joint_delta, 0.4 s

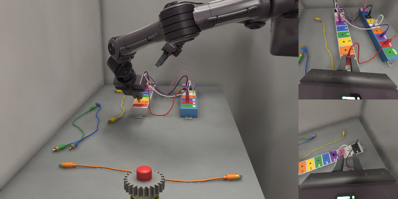R joints 63 46 -64 93 -59 -38 111, 647 -199 151, 61 5 -79, 9 -100 1, 27. L joints 75 37 -94 67 -45 31 41, 603 97 80, 7 -71 -70, -100 -9 0, 13. Torso joints 792. Base. Camera -12 1230 437, 43 -86 -28, -90 -44 -1

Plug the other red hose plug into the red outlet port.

L505493475491523511508487 B500500500
